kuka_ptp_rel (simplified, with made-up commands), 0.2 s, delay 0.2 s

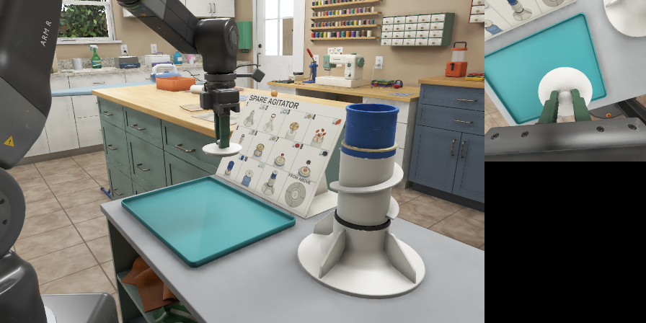R joints 24 39 76 0 65 45, 526 -277 219, 1 1 -100, -93 -36 -1, 21. Torso joints 453. Base. Camera -296 -319 437, 95 0 -31, -1 -100 -2

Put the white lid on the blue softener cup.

PTP_REL {A1 4.99, A2 -0.74, A3 -4.24, A4 0.00, A5 5.00, A6 -4.97}
GRIP(11.9)
